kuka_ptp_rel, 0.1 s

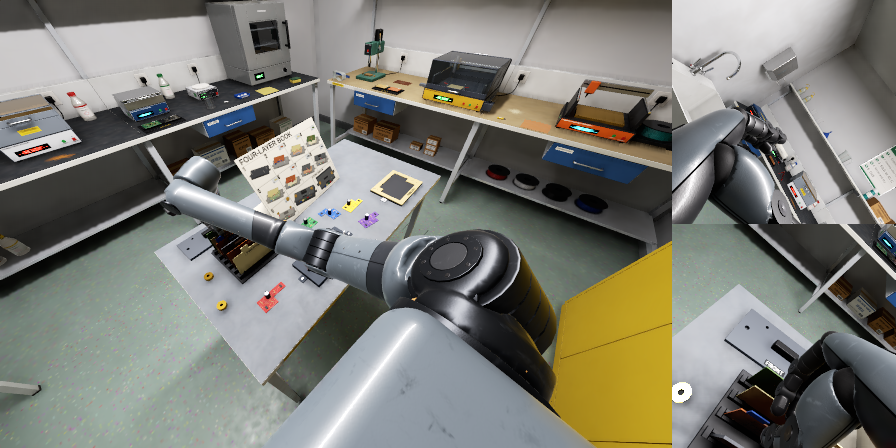R joints 47 11 -22 69 19 -84 24, 695 -108 148, -21 -4 -98, 97 10 -22, 7, tips 16 19 123, 23 41 113, 6 44 114, -13 37 59. L joints -28 12 70 122 -70 55 -142, 297 521 451, 83 -53 15, -54 -84 1, 96, tips 17 13 122, 29 -106 123, 6 -107 125, -18 -107 121. Torso joints 759. Base. Head -44 47. Camera 107 -55 664, 49 -47 -73, -69 -72 0

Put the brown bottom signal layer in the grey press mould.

R: PTP_REL {A1 -0.17, A2 0.47, A3 -1.07, A4 -0.13, A5 1.06, A6 1.18, A7 0.29}
R: GRIP(6.6)
L: PTP_REL {A1 0.00, A2 -0.10, A3 -0.02, A4 0.05, A5 0.00, A6 0.01, A7 -0.06}
